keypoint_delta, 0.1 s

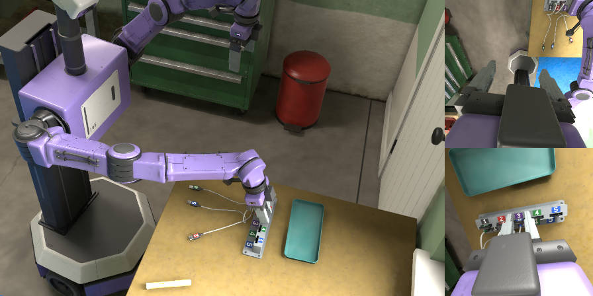R 206 1346 978, 32 94 -9, -27 0 -96, 25. L 113 983 1261, 0 100 0, -43 0 -90, 94. Camera 1407, 4 73 68, 100 -6 0

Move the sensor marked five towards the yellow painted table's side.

R500500500494500476507500524 L500500500
